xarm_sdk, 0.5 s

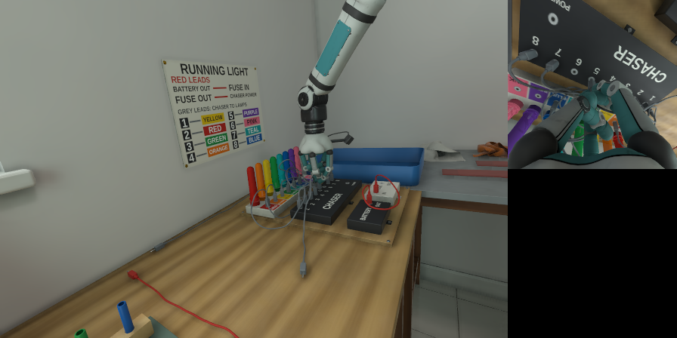R 599 -213 73, 1 0 -100, 46 89 0, 23, tips 0 31 93, 9 0 145, 10 -6 122, 7 -15 110, -9 0 145. Base. Camera 308 489 319, 59 -77 -24, -80 -58 -13
arm.set_servo_cartesian([599.2, -213.4, 73.2, 180.0, 0.5, 152.3])
arm.set_gripper_position(125)
arm.move_thumb(0.0, 30.7, 93.0)
arm.move_index(9.1, -0.3, 144.9)
arm.move_middle(9.6, -6.0, 121.7)
arm.move_ring(7.2, -15.4, 110.2)
arm.move_little(-8.6, 0.0, 145.3)
base.move(0.0, 0.0, 0.0)

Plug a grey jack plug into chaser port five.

arm.set_servo_cartesian([595.7, -215.2, 57.2, 179.9, 0.3, 152.3])
arm.set_gripper_position(128)
arm.move_thumb(0.0, 27.6, 100.0)
arm.move_index(-1.3, 0.1, 139.7)
arm.move_middle(6.2, -9.1, 116.5)
arm.move_ring(12.9, -17.9, 99.6)
arm.move_little(1.6, -0.1, 139.8)
base.move(0.0, -0.1, 0.0)
